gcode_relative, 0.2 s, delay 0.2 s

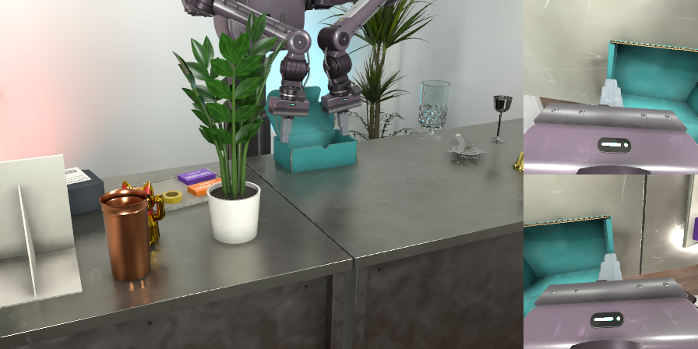R 464 -99 87, 1 -14 -99, -4 -99 14, 0. L 470 99 87, 2 14 -99, -3 -99 -14, 0. Base. Camera 1971 -788 603, -87 35 -36, 38 92 -1

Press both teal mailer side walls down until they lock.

T1 G91 G1 X1.8 Y-2.8 Z20.4 A0.2 B0.2 C-0.5 S0.0
T2 G91 G1 X0.4 Y0.7 Z17.4 A-1.2 B0.1 C3.5 S27.0
